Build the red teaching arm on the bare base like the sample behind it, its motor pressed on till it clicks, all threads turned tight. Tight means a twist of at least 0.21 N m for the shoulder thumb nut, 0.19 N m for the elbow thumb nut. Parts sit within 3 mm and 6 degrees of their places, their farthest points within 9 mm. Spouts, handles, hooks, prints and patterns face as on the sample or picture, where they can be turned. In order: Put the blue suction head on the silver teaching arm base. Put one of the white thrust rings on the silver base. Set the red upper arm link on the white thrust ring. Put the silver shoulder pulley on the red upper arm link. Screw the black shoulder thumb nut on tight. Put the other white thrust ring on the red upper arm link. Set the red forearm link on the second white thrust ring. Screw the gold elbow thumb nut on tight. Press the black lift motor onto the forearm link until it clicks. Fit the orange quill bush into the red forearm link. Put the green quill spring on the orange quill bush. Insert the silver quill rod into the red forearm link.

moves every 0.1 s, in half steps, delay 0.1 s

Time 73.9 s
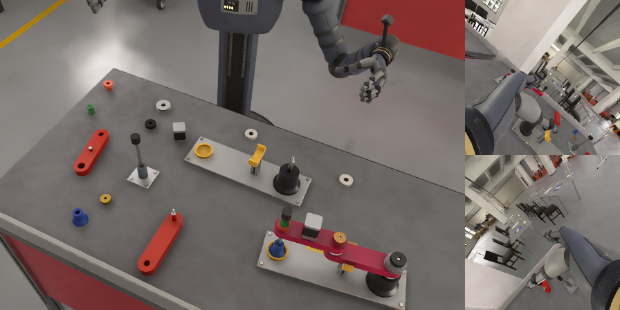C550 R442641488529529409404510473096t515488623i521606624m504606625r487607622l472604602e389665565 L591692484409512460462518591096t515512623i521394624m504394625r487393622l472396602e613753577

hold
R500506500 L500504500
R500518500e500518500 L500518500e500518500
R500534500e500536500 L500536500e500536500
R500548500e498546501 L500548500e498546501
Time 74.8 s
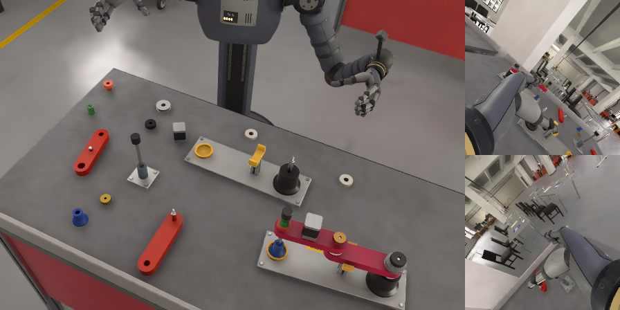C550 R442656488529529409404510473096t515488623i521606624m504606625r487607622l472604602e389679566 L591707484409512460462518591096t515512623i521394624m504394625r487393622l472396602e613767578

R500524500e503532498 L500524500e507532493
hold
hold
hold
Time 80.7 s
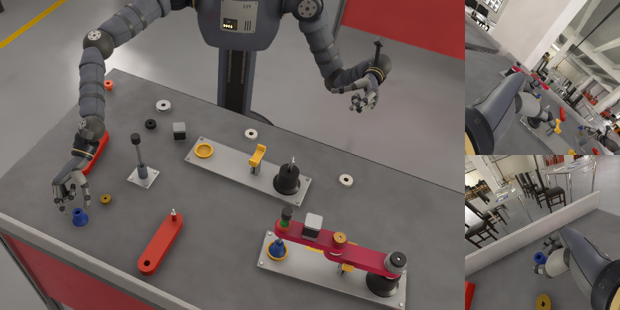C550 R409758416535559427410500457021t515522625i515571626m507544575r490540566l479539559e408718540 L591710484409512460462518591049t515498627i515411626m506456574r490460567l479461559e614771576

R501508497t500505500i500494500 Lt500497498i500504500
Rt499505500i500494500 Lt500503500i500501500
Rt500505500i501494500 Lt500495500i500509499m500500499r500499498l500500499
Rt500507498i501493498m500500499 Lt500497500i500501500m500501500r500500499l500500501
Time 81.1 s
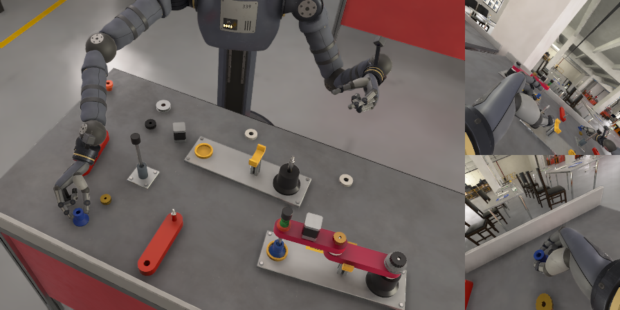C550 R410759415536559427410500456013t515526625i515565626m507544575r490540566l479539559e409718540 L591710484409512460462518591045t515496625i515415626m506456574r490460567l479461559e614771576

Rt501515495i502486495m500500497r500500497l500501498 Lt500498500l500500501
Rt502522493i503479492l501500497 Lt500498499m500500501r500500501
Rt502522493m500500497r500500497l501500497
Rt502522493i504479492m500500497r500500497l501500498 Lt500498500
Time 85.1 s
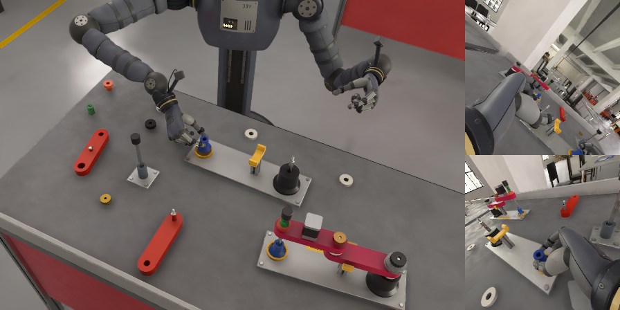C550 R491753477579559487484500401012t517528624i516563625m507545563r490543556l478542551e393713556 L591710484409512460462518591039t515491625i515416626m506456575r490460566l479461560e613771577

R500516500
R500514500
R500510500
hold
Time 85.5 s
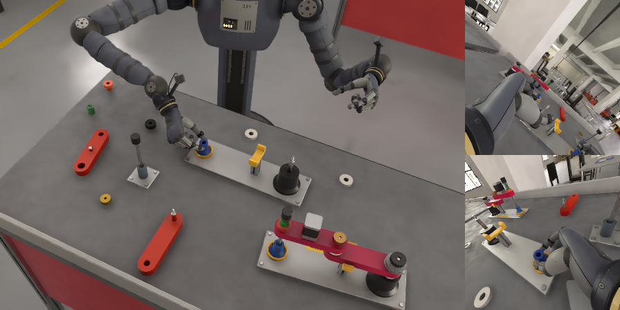C550 R491756477579560487484499401012t517528624i516563625m507545563r490543556l478542551e394715556 L591710484409512460462518591039t515491625i515416626m506456575r490460566l479461560e613771577

hold
Rt501517495i501484495
R500498500t500506499i500495499
Rt500499500i500501500
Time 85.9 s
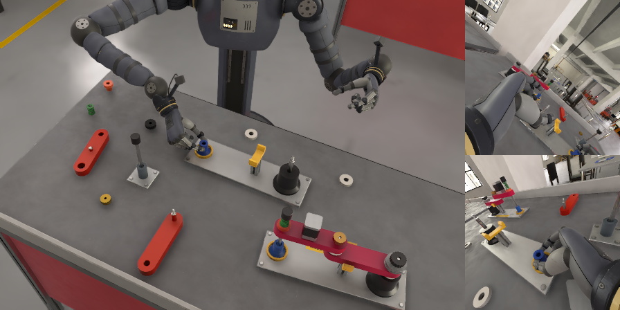C550 R491756477579560487484499401012t517528625i515564625m507545563r490543556l478542551e394715556 L591710484409512460462518591039t515491625i515416626m506456575r490460566l479461560e613771577

Rt500498500i501502500
Rt500497500i501503500
Rt501496500i501504500
Rt500491500i500511500m500499505r500500503l500499504
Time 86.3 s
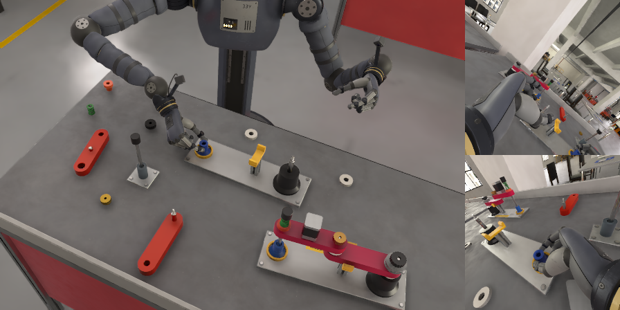C550 R491756477579560487484499401018t517524625i517568626m507545563r490543556l478542551e394715556 L591710484409512460462518591039t515491625i515416626m506456575r490460566l479461560e613771577

Rt499492500i499509500m500499506r500499503l500499503
R494488502t498495500m500500506r500498507l501498506
R488472503i499502500m499500506r500499503l500500503
R482448505m499500505r500500502l500500503
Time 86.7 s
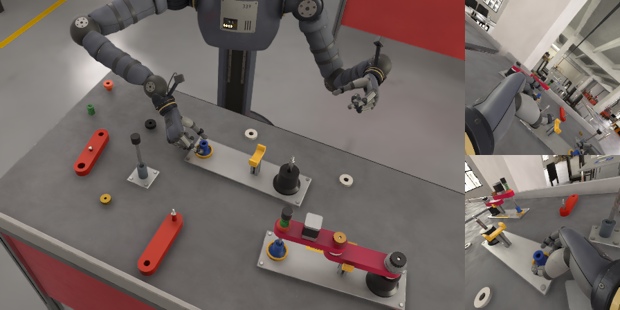C550 R489753477579560487484499401029t516517625i516576626m506544570r490541562l478540556e393713557 L591710484409512460462518591039t515491625i515416626m506456575r490460566l479461560e613771577

R478426503r500500502l500500502e484442513
R478420503m500500502e485436514
R485424503r500500502
R489440502r500500502l501500501
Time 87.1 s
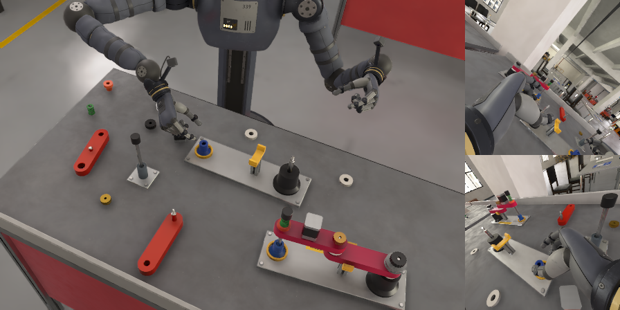C550 R485737477579560486484499401029t516516625i515577626m506544574r490541564l478540558e390701560 L591710484409512460462518591039t515491625i515416626m506456575r490460566l479461560e613771577

R492460503
R496478501
Rr500499501l500499501
hold
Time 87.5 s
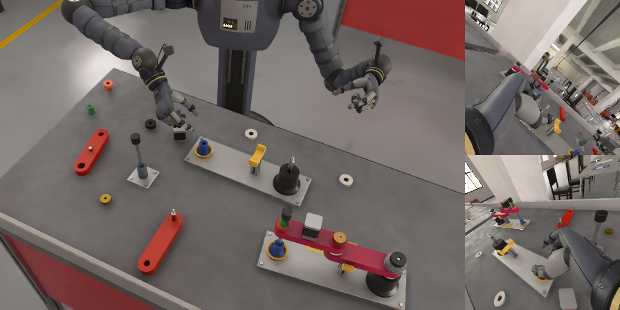C550 R484731478579560487484499401029t516516625i515577626m506544574r490540566l479539560e389698561 L591710484409512460462518591039t515491625i515416626m506456575r490460566l479461560e613771577

hold
B502500502
B510500513
B524501531
R503504493 L504504495 B537502548
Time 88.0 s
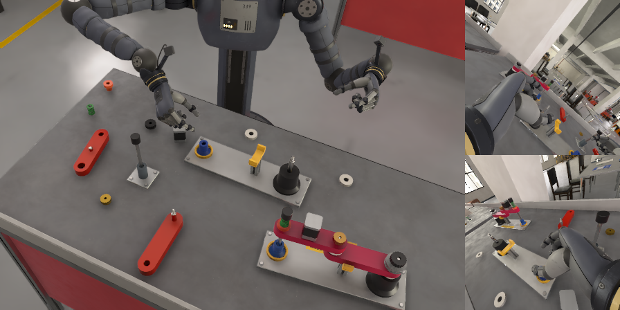C550 R487731475579560488487498401029t516516625i515577626m506544574r490540566l479539560e391698550 L594710484410511457460518590039t515491625i515416626m506456575r490460566l479461560e615771576

R507506488 B546502556
L504504495 B548502557
B543502554
B534501544
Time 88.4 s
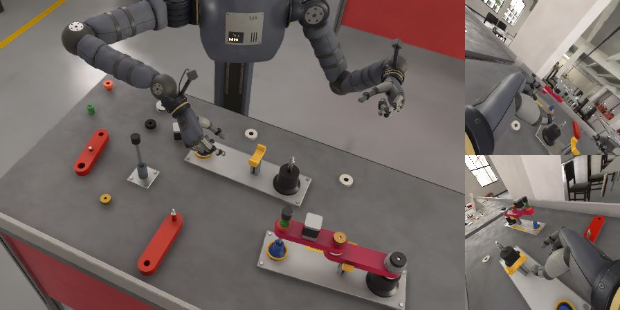C550 R509732453580560501501499400029t516516625i515577626m506544574r490540566l479539560e401699519 L613711478418512445447518583039t515491625i515416626m506456575r490460566l479461560e619771574

B521501526
R496496505
R492496505 L493496504
hold
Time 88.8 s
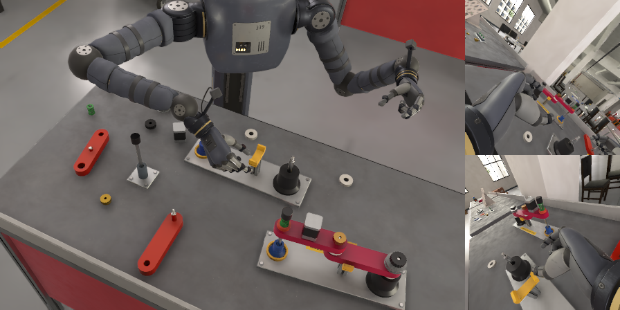C550 R523732443579560508511499401029t516516625i515577626m506544574r490540566l479539560e409698499 L625711477423512438440518578039t515491625i515416626m506456575r490460566l479461560e621771573

hold
hold
hold
hold
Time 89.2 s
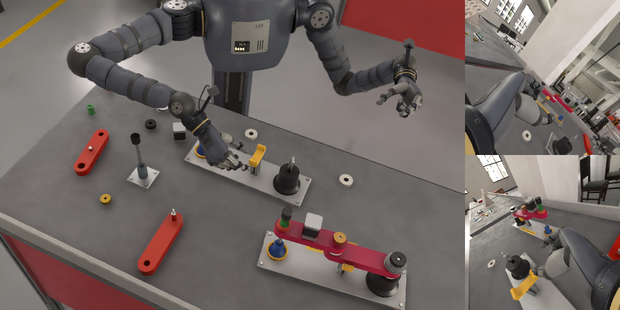C550 R522731443579560508510499401029t516516625i515577626m506544574r490540566l479539560e409698499 L624711477423512438440518578039t515491625i515416626m506456575r490460566l479461560e621771573

hold
hold
hold
Ri500501500
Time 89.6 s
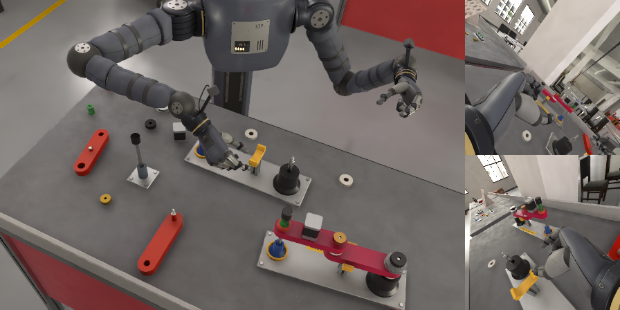C550 R522731443579560507510499401029t516516625i515577626m506544574r490540566l479539560e409698499 L624710477423512438440518578039t515491625i515416626m506456575r490460566l479461560e621771573

Rt499495501i501507501m500500508
Rt499485501i504517501m499508529
Rt500477499i505520500m499534546
Rt500478497i506518498m500557539
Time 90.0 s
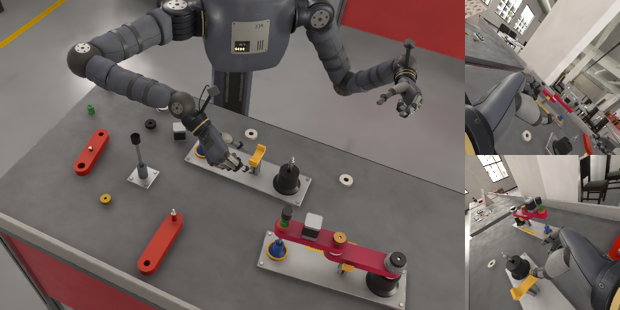C550 R522731443579560507510499401047t515506626i518590627m505547596r490540566l479539560e409698499 L624710477423512438440518578039t515491625i515416626m506456575r490460566l479461560e621771573

Ri505512497m501551519
Ri503507498m501527502
Rm501511499
Rm501505500
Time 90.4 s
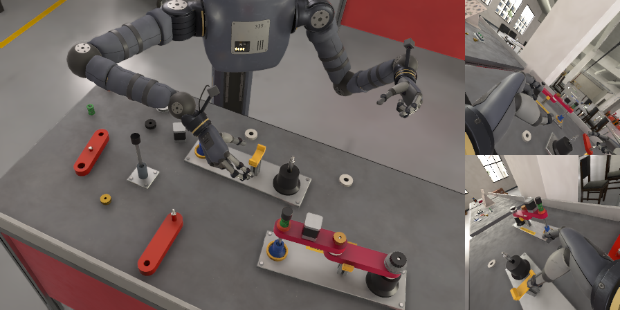C550 R522731443579560507510499401096t515488623i524606624m506603625r490540566l479539560e409698499 L624710477423512438440518578039t515491625i515416626m506456575r490460566l479461560e621771573

hold
hold
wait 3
R494492499499508503500t500508501i500494501m500496500 L490510492505498497500
R489482498500520507500t500517501i500484501m500488500 L482524483511498491500
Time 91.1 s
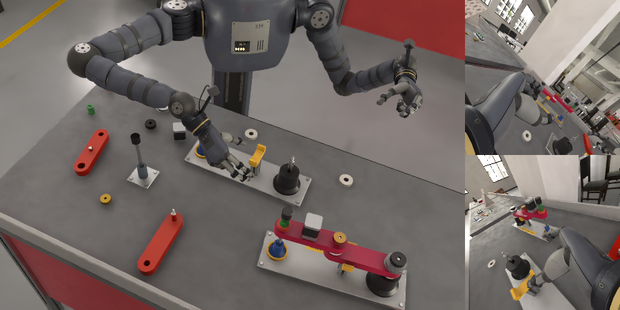C550 R522731443579560507509499400096t515489623i524606624m507606625r490540566l479539560e409698499 L624711477423512437440518578039t515491625i515416626m506456575r490460566l479461560e621771573

R475474490501534509500t500516501i500485501m500487500 L471544474517498486500
R460470479502546513500t500507500i500489500m500488500 L466562467522496483500
R449474466503554515500t500503500m500495500 L464572464526494481500
R445480460504558517500i500498500m500495500e521474481 L463578462527494480500
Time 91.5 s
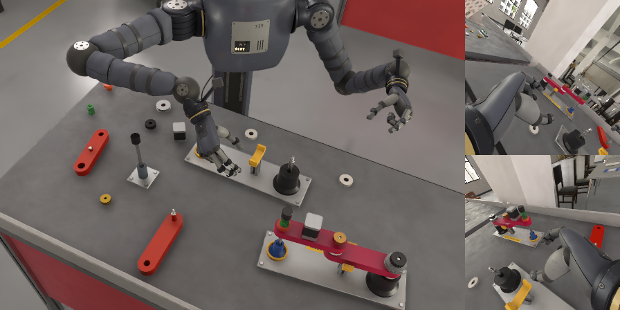C550 R513725438571568482476499403070t515505624i523588625m507591625r490540566l479539560e409697499 L616725470428532439439512578039t515491625i515416626m506456575r490460566l479461560e622771573

R442486455507558517500 L463582462526494481500
R438492450508558516500 L465584465526494481500
R439500447510560515500 L466586467527494480500
R438506445512560514500 L466584467526496481500
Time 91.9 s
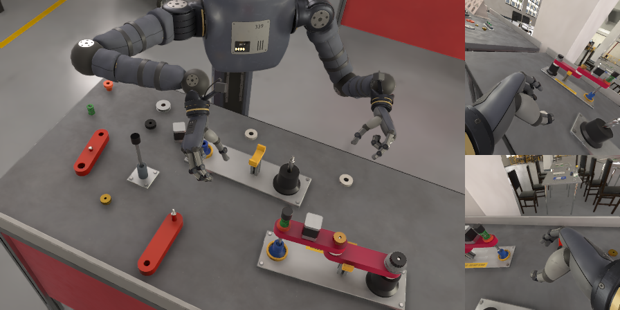C550 R498724426549577459436499423067t515506624i523587625m507588625r490540566l479539560e416692493 L609744462437554445437506578039t515491625i515416626m506456575r490460566l479461560e621771570

R439512444513560513500e551482464 L471576471525496484500
R442518445515560512500e555484464 L477564477522496486500
R444524444515560509500e560492463 L486546485514496488500
R445532445517560508500 L490530492510498493500
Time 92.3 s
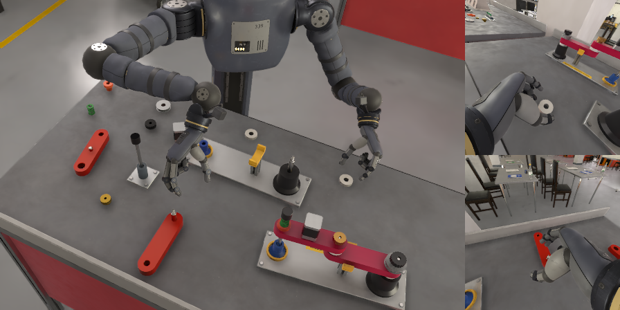C550 R486727415525584451411500454067t515506624i523587625m507588625r490540566l479539560e424690488 L604758457444568452436501577039t515491625i515416626m506456575r490460566l479461560e619772567

R449540447518560505500 L495514496
R453548450517558503500 L499504498502500499500
R458556454517558501500
R465562461517558501500
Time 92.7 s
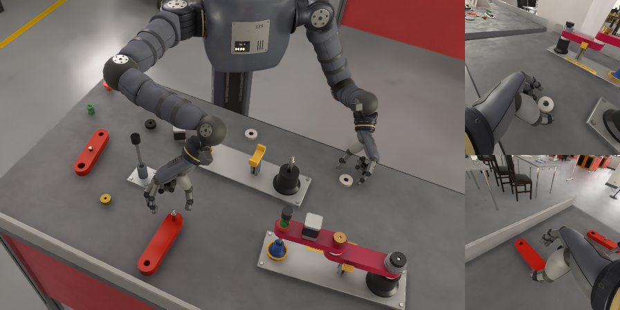C550 R473738403499591459400500503067t515506624i523587625m507588625r490540566l479539560e442694478 L604761457446571454435500576039t515491625i515416626m506456575r490460566l479461560e618772565

R476562470514552500500
R484558479512544497500
R491544489508532497500
R495528496503522498500
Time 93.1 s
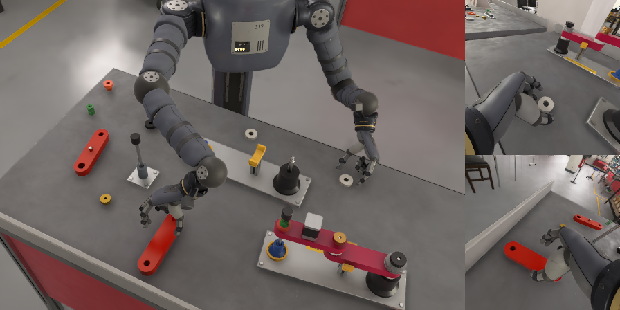C550 R469750399489595470406500534067t515506624i523587625m507588625r490540566l479539560e457700475 L604761457446571454435500576039t515491625i515416626m506456575r490460566l479461560e618772565

R497514499502512499500
hold
hold
hold
hold
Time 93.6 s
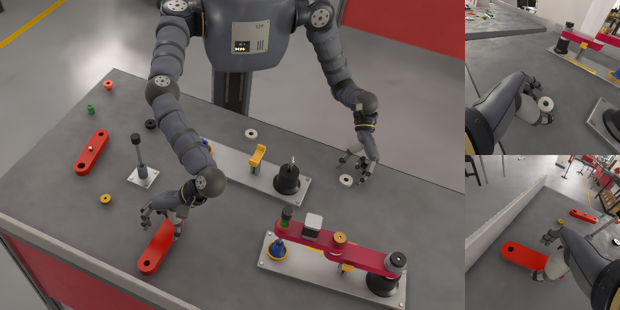C550 R468753398487595472409500541067t515506624i523587625m507588625r490540566l479539560e465703474 L604761457446571454435500576039t515491625i515416626m506456575r490460566l479461560e618772565

L496510498t500497500i500503500
L492520496i500504500
L492520496t500497500i500504500
L495514496t500497500i500505500
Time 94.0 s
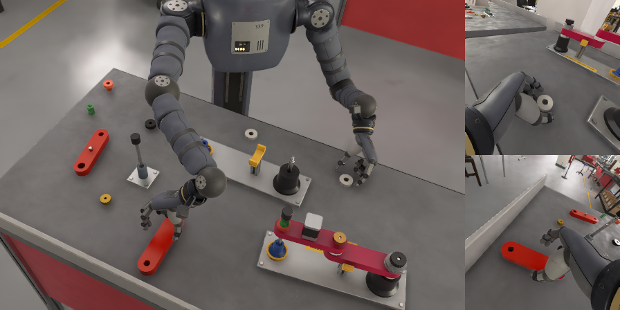C550 R468753398487595472409500541067t515506624i523587625m507588625r490540566l479539560e464703474 L602764456446571454435500576035t515488625i515420626m506456575r490460566l479461560e617773566

L499510498t500497500i500505500
L499506498t500497500i500505500
Lt500496500i500506500
Lt499496500i499506500
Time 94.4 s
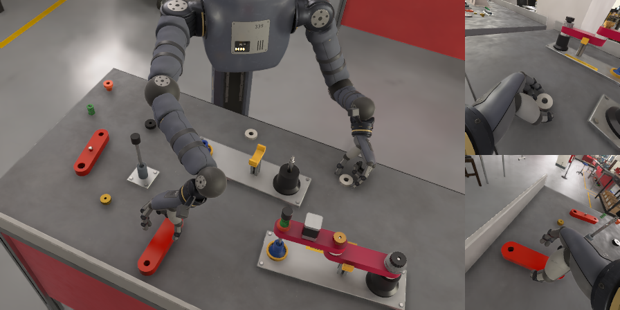C550 R468752398487595472409500540067t515506624i523587625m507588625r490540566l479539560e464703474 L602765456446570454435500576029t516485625i516426626m506456575r490460566l479461560e616773566

Lt499495500i499506500
Lt499495500i500507500
L500502500502500499500t499498500i500505500
Lt500495499i501506498m500500499r500500499l500500499
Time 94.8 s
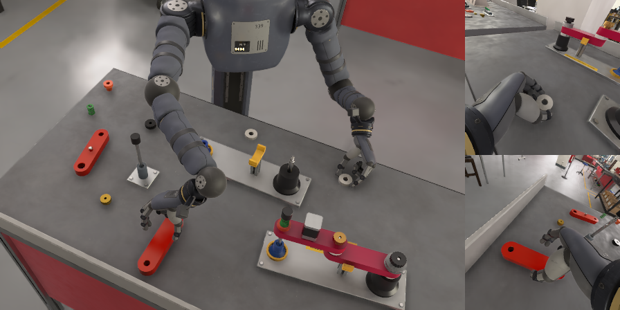C550 R468752398487595472409500541067t515506624i523587625m507588625r490540566l479539560e464703474 L602765455446571454435500576024t516482625i515430626m506456575r490460566l479461560e616773566

Lt500491498i501510497m500500497r500500497l500500497
Lt500487497i501513496l501500497
L500498500m500500497r500500497
L500482500t500488498i501510498m500500497r500500497l501499497
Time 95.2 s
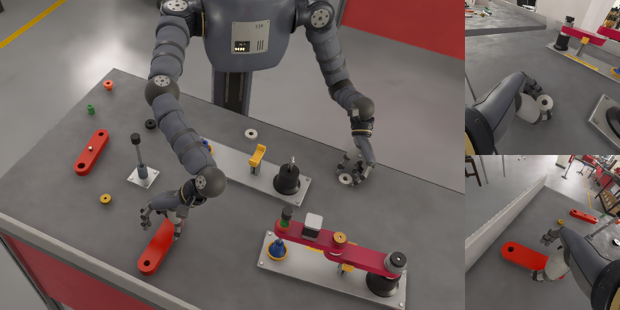C550 R468752398487595472409500541067t515506624i523587625m507588625r490540566l479539560e464703474 L602765456446571455435500576023t515482624i515431625m506456572r490460563l479461557e616773566

L497458499t500490499i501509498m500500497r500500497
L493432500t500494499i501505499m500500497r500500497l500500498
L484416498500502500500m500500497r500499498l500500498
L473408496500504500500
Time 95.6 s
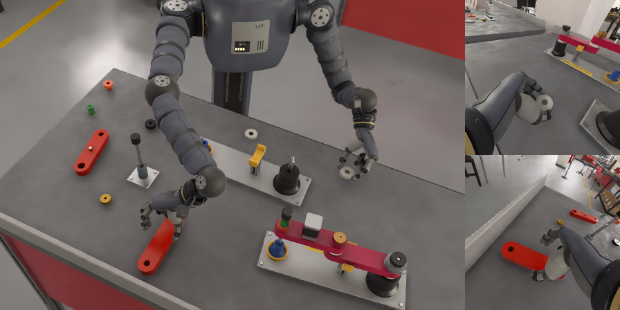C550 R468752398487595472409500541067t515506624i523587625m507588625r490540566l479539560e464703474 L600752455446571455436500576023t515482624i515431625m506456568r491460560l479460554e619770558

L462408494500504500500
L450412492500504500500
L439420490500504500500t501492499i501507498r499499499
L426432489500504500500t501493500i501506499
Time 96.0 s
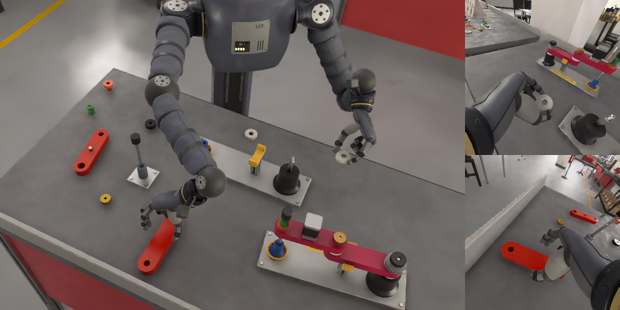C550 R468752398487595472409500541067t515506624i523587625m507588625r490540566l479539560e464703474 L590733454445571456438500578023t515482624i515431625m506456567r490459559l479460553e618763541

L416444488500504500500t501492499i501507499m500499499l500499500
L407460487500504500500t500494499i500506499
L405474486500504500500t500493499i500508499
L407492487500504500500t500494500i500507499
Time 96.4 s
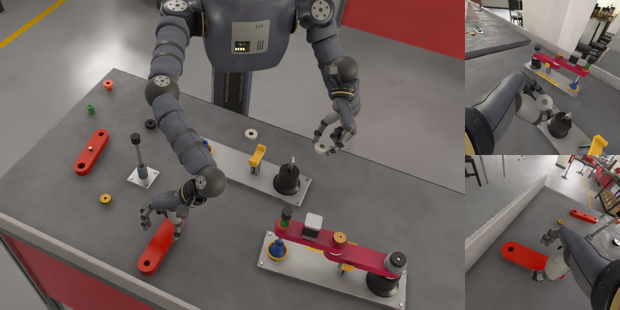C550 R468752398487595472409500541067t515506624i523587625m507588625r490540566l479539560e464703474 L570724451444571458440500580024t515482624i515430625m506455566r490458558l478459553e609758526

L416508488498504501500t501495500i501506499m500501501e480486477
L441518491t501494499r500500501e500492493
L468522495
L486518497501502502500t500494499
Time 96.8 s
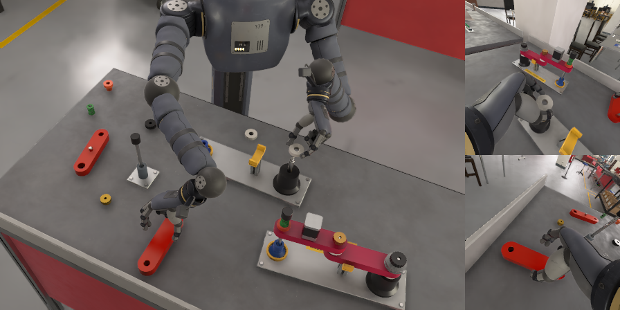C550 R468753398487595472409500541067t515506624i523587625m507588625r490540566l479539560e464703474 L557726449443571458441500581023t516482624i515430626m506456566r490458559l478459553e606756523

L494512499l500501500
L498506501
hold
hold
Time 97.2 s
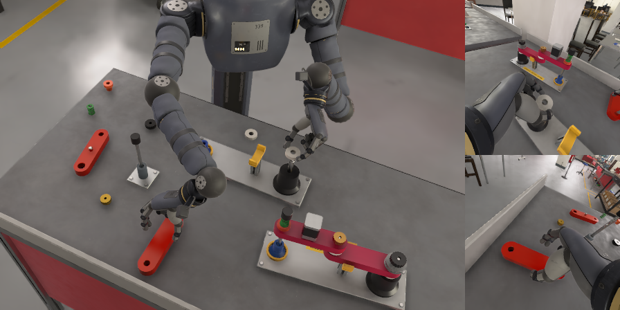C550 R468753398487595472409500541067t515506624i523587625m507588625r490540566l479539560e464703474 L555728449442571459442500581023t516482624i515430626m506456566r490458559l478460553e605758524

hold
L503502498
L505506497
L503516498
L502526499
